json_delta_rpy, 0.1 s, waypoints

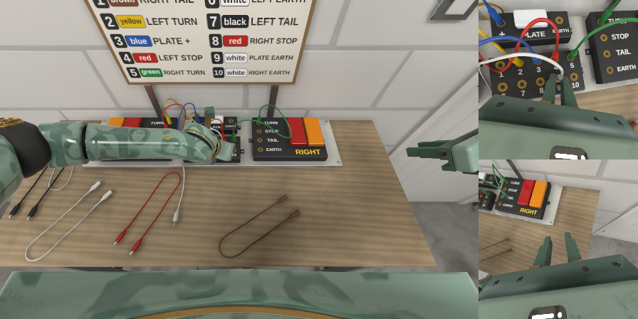R 388 -404 210, 55 25 -79, 42 -91 1, 26. L 497 55 61, 53 -18 -83, -33 -94 -1, 11. Base. Head 0 57. Camera 108 0 605, 54 0 -84, 0 -100 0

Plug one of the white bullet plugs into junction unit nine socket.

{"right": {"position": {"x": -1.2, "y": 0.2, "z": 0.9}, "rotation": {"roll": 0.0, "pitch": -0.1, "yaw": 0.0}}, "left": {"position": {"x": 0.4, "y": -0.3, "z": 0.0}, "rotation": {"roll": -0.2, "pitch": 0.3, "yaw": -0.1}, "grip": 0.00}, "base": {"forward": -0.1, "left": -0.6, "turn_left": 0.0}, "head": {"pan": -0.4, "tilt": -0.1}}
